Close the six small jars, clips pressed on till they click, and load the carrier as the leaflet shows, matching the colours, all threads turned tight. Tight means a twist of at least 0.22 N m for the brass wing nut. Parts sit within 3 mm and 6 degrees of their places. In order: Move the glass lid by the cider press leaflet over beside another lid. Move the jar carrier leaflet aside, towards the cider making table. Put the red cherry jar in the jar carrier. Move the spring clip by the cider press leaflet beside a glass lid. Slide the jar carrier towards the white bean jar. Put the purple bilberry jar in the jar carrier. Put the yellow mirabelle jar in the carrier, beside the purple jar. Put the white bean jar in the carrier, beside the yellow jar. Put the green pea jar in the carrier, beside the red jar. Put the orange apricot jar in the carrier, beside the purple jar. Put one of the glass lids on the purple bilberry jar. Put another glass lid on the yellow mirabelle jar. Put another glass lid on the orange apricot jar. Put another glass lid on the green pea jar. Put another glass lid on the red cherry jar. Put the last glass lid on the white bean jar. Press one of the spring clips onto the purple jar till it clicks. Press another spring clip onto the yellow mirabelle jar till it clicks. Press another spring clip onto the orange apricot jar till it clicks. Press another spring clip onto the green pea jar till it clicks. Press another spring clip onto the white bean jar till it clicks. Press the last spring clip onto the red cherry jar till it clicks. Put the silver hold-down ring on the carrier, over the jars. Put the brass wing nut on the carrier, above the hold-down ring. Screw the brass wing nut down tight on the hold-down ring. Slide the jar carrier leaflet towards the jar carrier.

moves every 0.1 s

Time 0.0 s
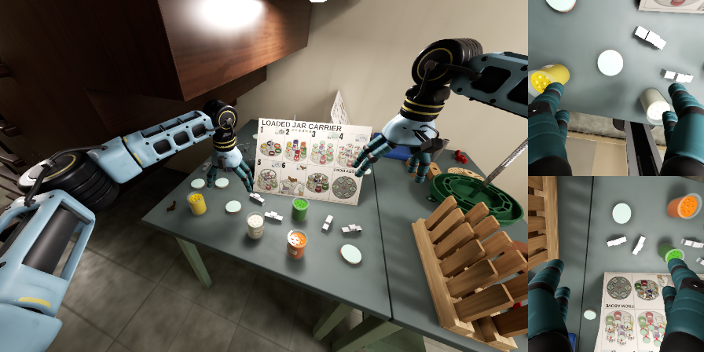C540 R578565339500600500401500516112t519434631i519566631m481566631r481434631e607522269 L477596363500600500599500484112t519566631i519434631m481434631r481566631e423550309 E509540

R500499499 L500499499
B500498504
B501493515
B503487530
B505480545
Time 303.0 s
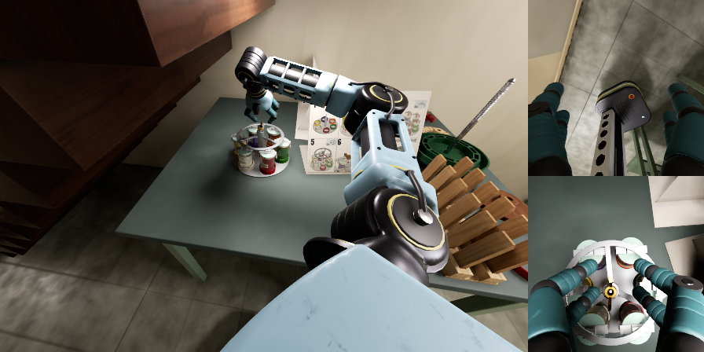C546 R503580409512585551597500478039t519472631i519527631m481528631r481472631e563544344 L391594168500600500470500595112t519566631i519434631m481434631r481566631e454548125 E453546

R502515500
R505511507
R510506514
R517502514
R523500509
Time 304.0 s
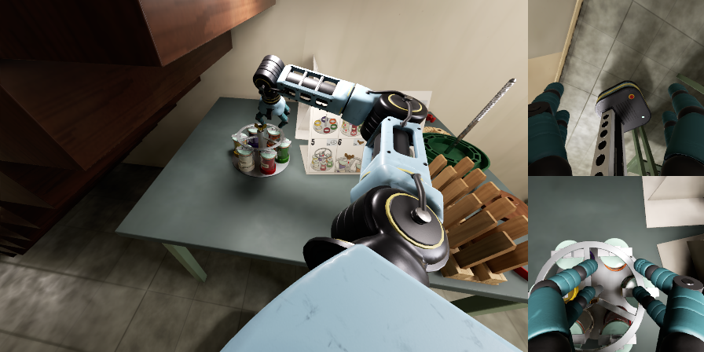C546 R513584408511585551598501478039t519472631i519527631m481528631r481466632e572547340 L392594168500600500470500595112t519566631i519434631m481434631r481566631e454548125 E453546

R488500474r500509499
R479500481r500508499e490494504
R473500491
R473500504
R477500514r500497501
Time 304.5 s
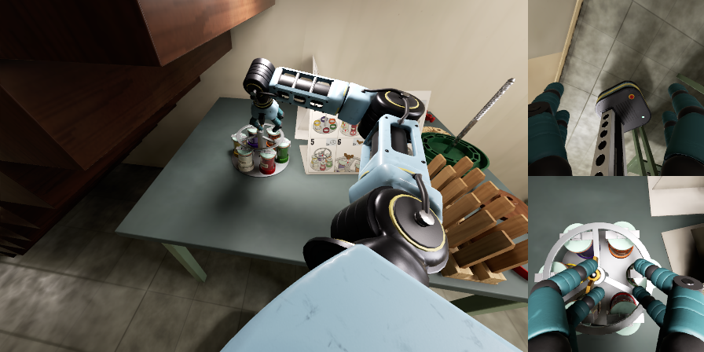C546 R506584403511586550598500479039t519472631i519528631m481528631r481478630e569546342 L392594168500600500470500595112t519566631i519434631m481434631r481566631e454548125 E453546

R486500522r500495501
R495500526r500493501
R506500526r500491502
R516500522r500492502
R524500513r500494501
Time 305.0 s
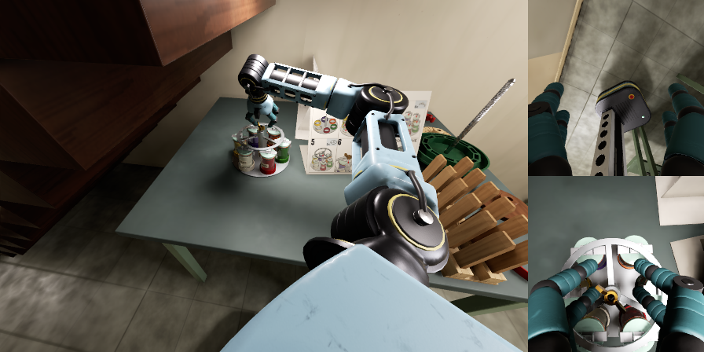C546 R504585412511586550598500479039t519472631i519528631m481528631r481471631e563545344 L392594168500600500470500595112t519566631i519434631m481434631r481566631e454548125 E453546

R529500504
R527500492
R523500483r500503500
R513500476r500506499
R504500472r500508499
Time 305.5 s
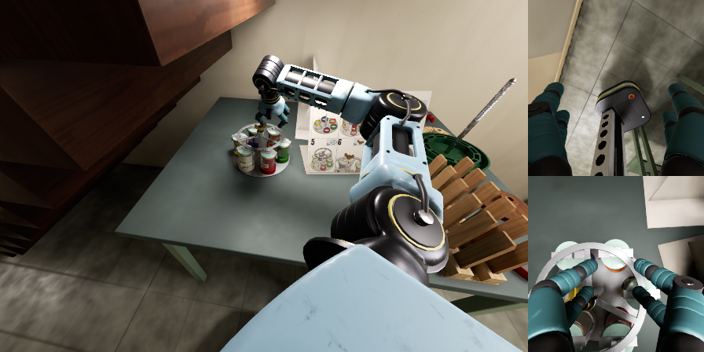C546 R513585409510585551598501479039t519472631i519528631m481528631r481464632e572547341 L392594168500600500470500595112t519566631i519434631m481434631r481566631e454548125 E453546

R492500473r500509499
R483500477r500508499
R475500487r500505499
R471500498
R474500510r500499500
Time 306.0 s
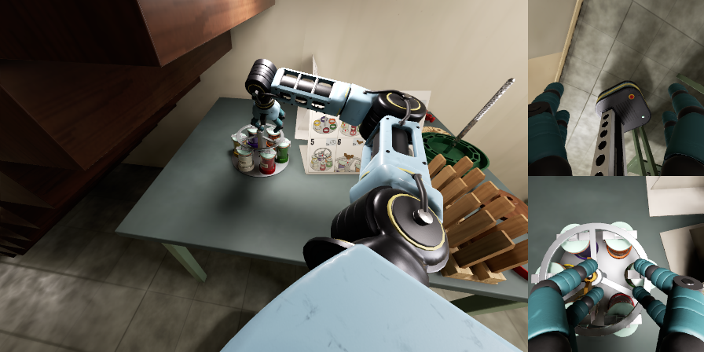C546 R507585402511586551598500479039t519472631i519528631m481528631r481477630e570547342 L391594168500600500470500595112t519566631i519434631m481434631r481566631e454548125 E453546

R481500519r500496501
R491500524r500495501
R501500526r500493502
R512500524r500492502
R521500518r500493501
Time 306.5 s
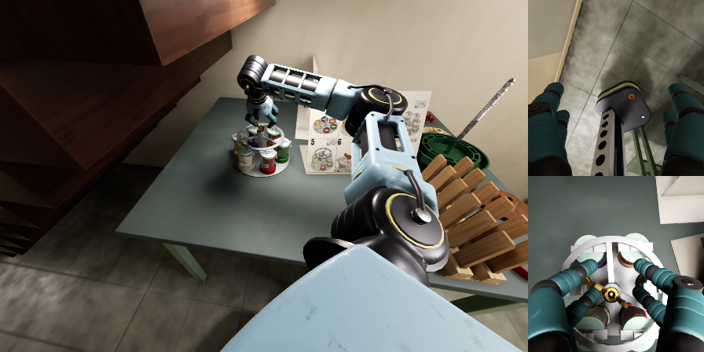C546 R503585411511586550598500479039t519472631i519528631m481528631r481473631e563545345 L392594168500600500470500595112t519566631i519434631m481434631r481566631e454548125 E453546

R528500508r500496501
R529500498
R525500487
R518500479r500504499
R508500474r500506499
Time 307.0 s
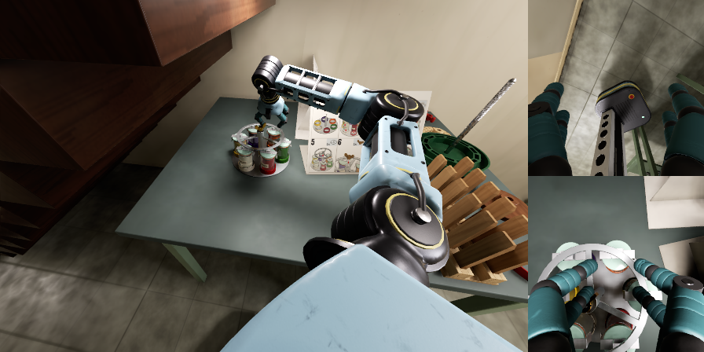C546 R513585410510586551598501479039t519472631i519528631m481528631r481465632e571547341 L392594168500600500470500595112t519566631i519434631m481434631r481566631e454548125 E453546

R498500472r500508499
R487500475r500509499
R478500481r500508499e488493505
R472500493
R472500504
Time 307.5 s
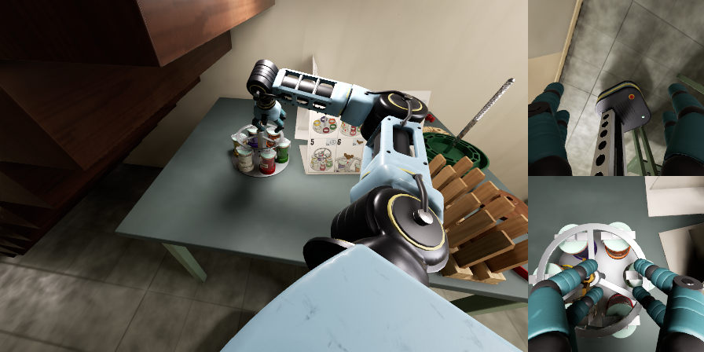C546 R508585402511586551598500479039t519472631i519528631m481528631r481477630e570547342 L391594168500600500470500595112t519566631i519434631m481434631r481566631e454548125 E453546

R478500515r500497500
R486500522r500495501
R497500526r500493501
R507500526r500492501
R517500521r500493501
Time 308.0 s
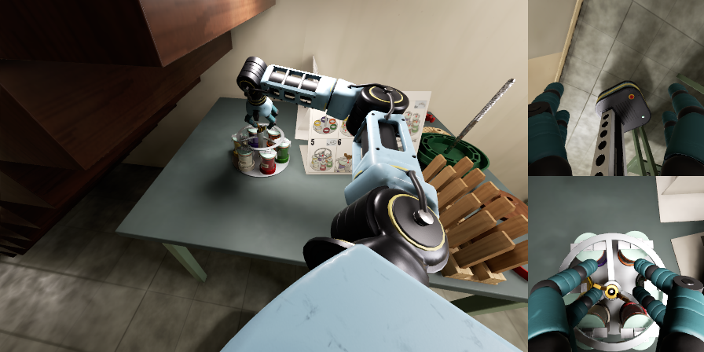C546 R503586410511586550598500479039t519472631i519528631m481528631r481474630e563545345 L392594168500600500470500595112t519566631i519434631m481434631r481566631e454548125 E453546

R525500513r500495501
R529499502
R528499492
R522500482r500503500
R513500475r500506500
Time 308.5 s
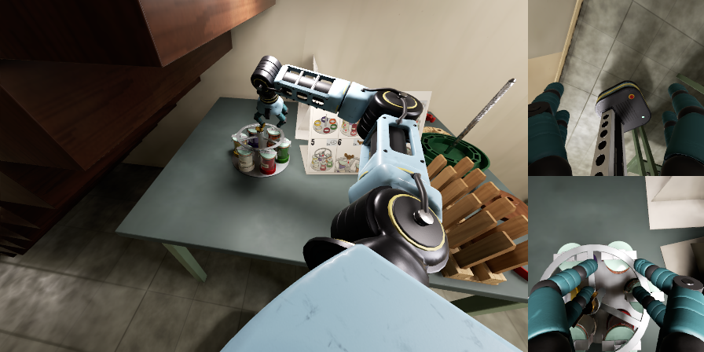C546 R512585411510586551598501479039t519472631i519528631m481528631r481464632e570547341 L392594168500600500470500595112t519566631i519434631m481434631r481566631e454548125 E453546

R502500472r500508499
R492500473r500509499
R481500478r500508499
R474500488r500505499
R474500501
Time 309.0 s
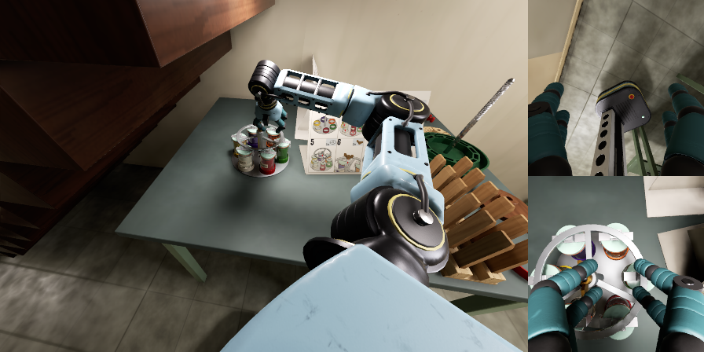C546 R509586403511586551598501478039t519472631i519528631m481528631r481476630e571547341 L391594168500600500470500595112t519566631i519434631m481434631r481566631e454548125 E453546

R478500511r500499500
R486500512r500496501
Rr500494501
Rr500493502
Rr500491502
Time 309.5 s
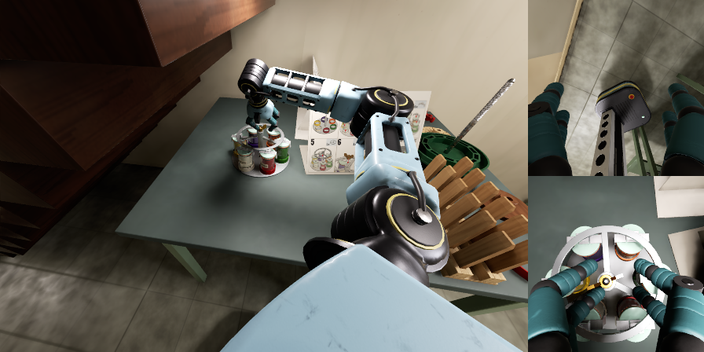C546 R503586405511586550598500479039t519472631i519528631m481528631r481479630e565546344 L392594168500600500470500595112t519566631i519434631m481434631r481566631e454548125 E453546

Rr500490502
Rr500489502
hold
Rr500492501
hold
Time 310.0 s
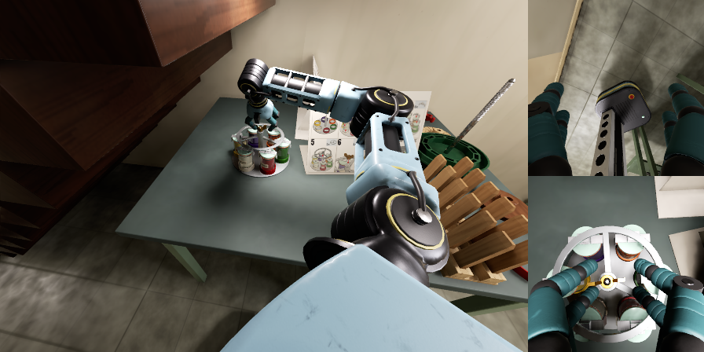C546 R503586405511586550598500479039t519472631i519528631m481528631r481470632e565546344 L392594168500600500470500595112t519566631i519434631m481434631r481566631e454548125 E453546

hold
R501489500500498500500r500497500
R502480501499495499500r500498500
R504476502496486497500r500501500
R507480502493476494500t500506500i500495500m500494500r500506499
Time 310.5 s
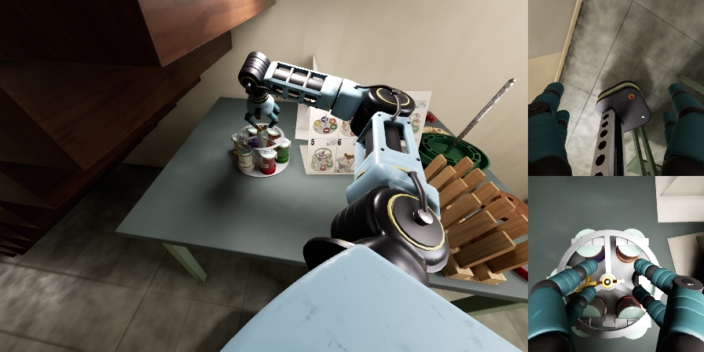C546 R504581406509586550599499484039t519472631i519528631m481528631r481467632e566545343 L392594168500600500470500595112t519566631i519434631m481434631r481566631e454548125 E453546

R508484502489465492500t500511500i500490500m500489500r500512499
R507489502487458491500t500507500r500513499
R505492501486454490500t500505500i500495500m500495500r500511500
R503494500486453490500i500497500m500497500r500505500e497493500
R500497498486452490500t500501500r500501500
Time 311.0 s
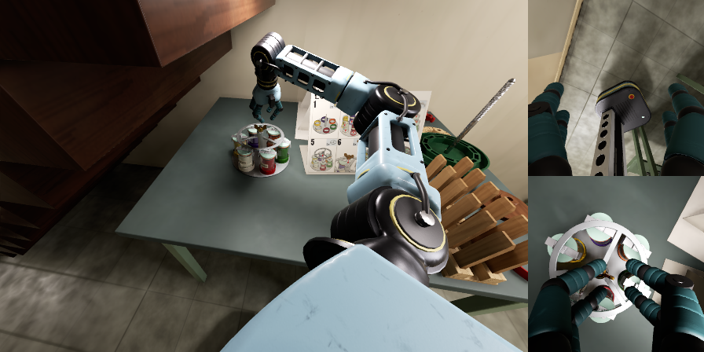C546 R505577406497593536592489539020t519482631i519518631m481518631r481481631e567544343 L392594168500600500470500595112t519566631i519434631m481434631r481566631e454548125 E453546

R498500498486452490500t500506498i500491497m500491497r500507497
R496504498486452490500t500502499i500497499m500497499r500504499
R494507498486452490500t500499501i500501501m500502501r500500501
R492509500487453491500
R491510501487456491500m500503501r500498501
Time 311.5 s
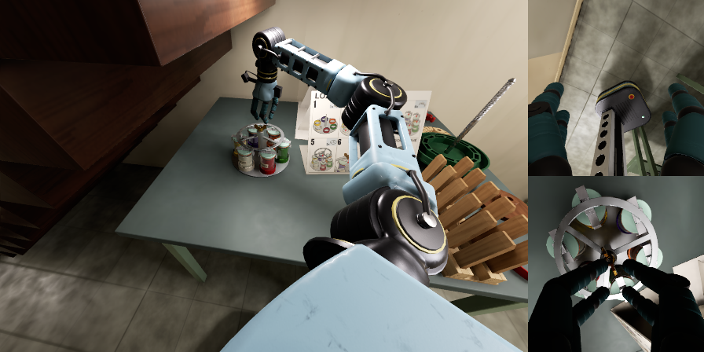C546 R504579405494599513547491588016t519483631i519516631m481516631r481484631e559541345 L392594168500600500470500595112t519566631i519434631m481434631r481566631e454548125 E453546

R491510502489463492500
R492509501491470494500
R494505501495481496500
R498502500498490498500
hold
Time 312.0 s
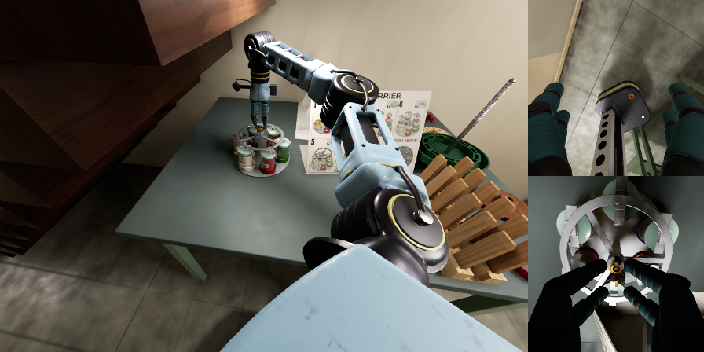C546 R501582406500600500510500600018t519483631i519517631m481517631r481483631e548541347 L392594168500600500470500595112t519566631i519434631m481434631r481566631e454548125 E453546

R501500499
hold
hold
R500505500500501500500t500503499i500496499m500497499r500504499
R501511500500502500500t500507498i500490497m500491497r500509497
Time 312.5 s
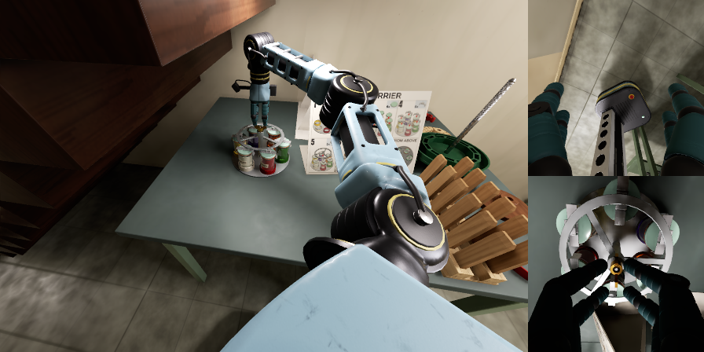C546 R501583406500600500509500600015t519484631i519515631m481516631r481485631e548541347 L392594168500600500470500595112t519566631i519434631m481434631r481566631e454548125 E453546

R501515500t500503499i500496499m500497499r500503499
R501516500t500499501i500502501m500501501r500499501
R501512500
hold
hold
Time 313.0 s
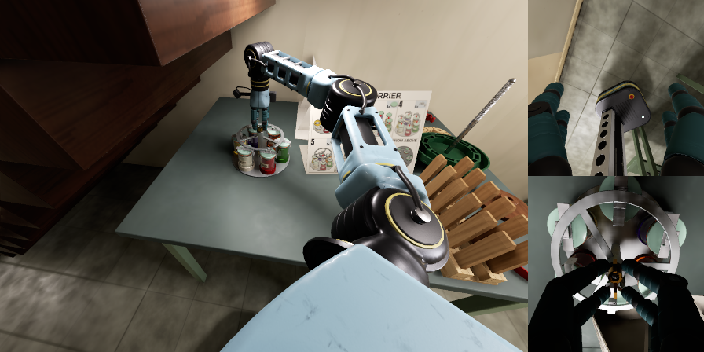C546 R501588406500600500510500599013t519485631i519514631m481514631r481486631e548543347 L392594168500600500470500595112t519566631i519434631m481434631r481566631e454548125 E453546

Rt500506500i500495500m500496500r500505500
Rr500505500
Rt500506500i500494500m500495500r500505500
Rt500506500i500495500m500495500r500505500
Rt500501499i500495500m500496500r500505500
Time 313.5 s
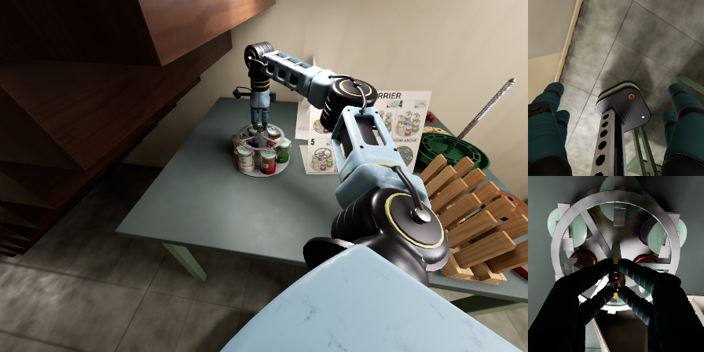C546 R501588406500600500510500599001t519491632i519509632m481509631r481491631e549543347 L392594168500600500470500595112t519566631i519434631m481434631r481566631e454548125 E453546

Rt500500499i500499500m500495500r500500499
Rt500508497i500491496m500493497r500508496
Rt500518492i500477487m500480488r500523487
Rt500526486i500467477m500469478r500534477
Rt500526483i500464473m500467475r500536474
hold
Rt500525484m500467475
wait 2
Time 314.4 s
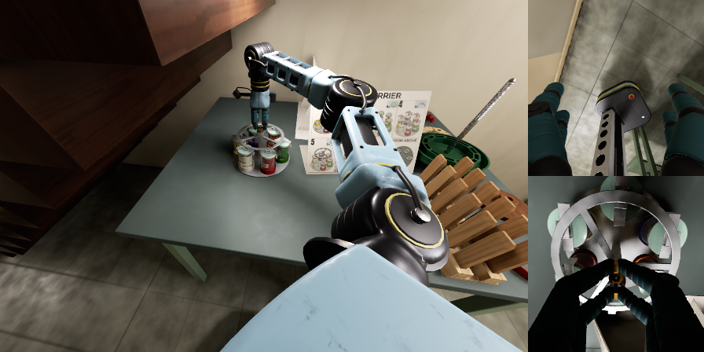C546 R501588406500600500510500599000t519494631i519507631m481506630r481493631e549543347 L392594168500600500470500595112t519566631i519434631m481434631r481566631e454548125 E453546

R501499500500522500500
R501498500500542500500
R501498500500550500500
R501498500501547500500
R501498500501540500500
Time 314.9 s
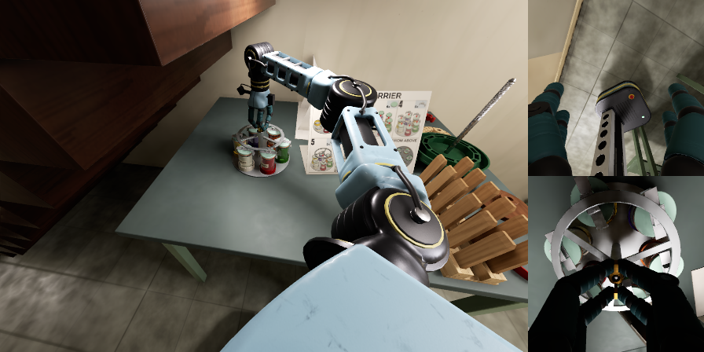C546 R501588406500600500557500582000t519494631i519507631m481506630r481493631e549543347 L392594168500600500470500595112t519566631i519434631m481434631r481566631e454548125 E453546

R501498500501537500500
R501498500500536500500e498495500
R501498500500536500500
R501498501500536500500
R501498501501536500500
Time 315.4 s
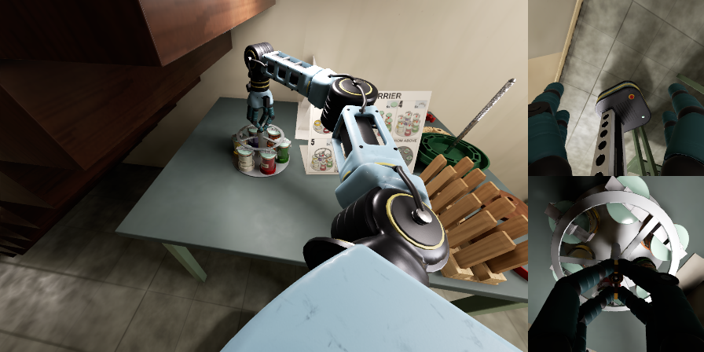C546 R501588406500600499589500546000t519494631i519507631m481507630r481493631e549542347 L392594168500600500470500595112t519566631i519434631m481434631r481566631e454548125 E453546

R501498500501535500500
R501498500501535500500
R501498501500535500500
R501498501500536500500
R502498501500536500500
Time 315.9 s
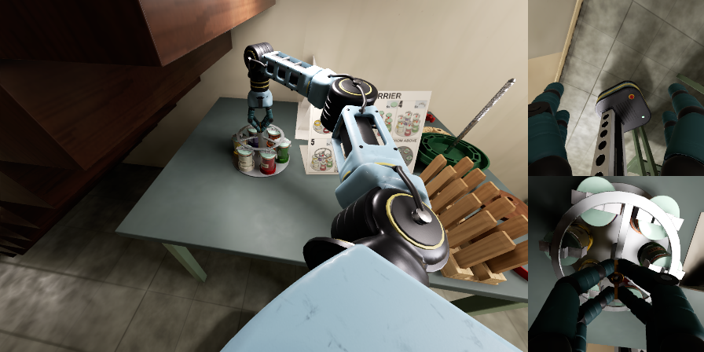C546 R501588406500600500600500500000t519494631i519507631m481507630r481493630e549542347 L392594168500600500470500595112t519566631i519434631m481434631r481566631e454548125 E453546

R502499501501536500500
R502498500501536500500
R502498500501536500500
R502498501500536500500
R502498501500536500500
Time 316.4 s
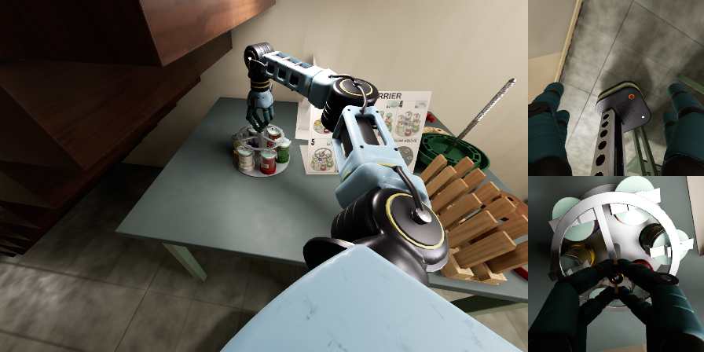C546 R501588406500600500589500454000t519493631i519507631m481507631r481494630e549542347 L392594168500600500470500595112t519566631i519434631m481434631r481566631e454548125 E453546

R502498500500536500500t500524485i500464472m500466474r500533475
R502499500500535500500
R502499500500529500500t500525485i500465473r500532476
R502498500500522500500
R501499499500496500500i500467474m500464473r500531477
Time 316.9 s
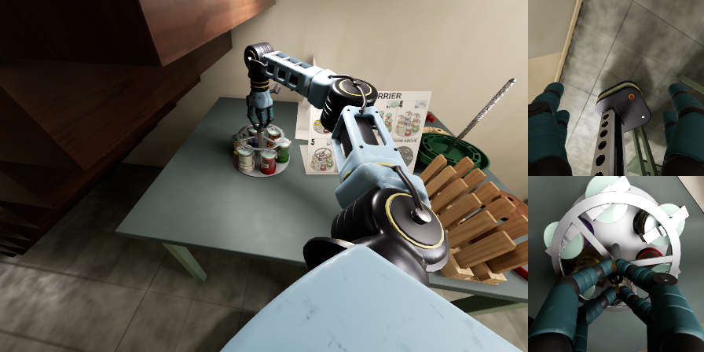C546 R501588406500600500566500425000t518492631i519505631m481509631r481495630e549543347 L392594168500600500470500595112t519566631i519434631m481434631r481566631e454548125 E453546

hold
hold
hold
hold
R501499500500504500500
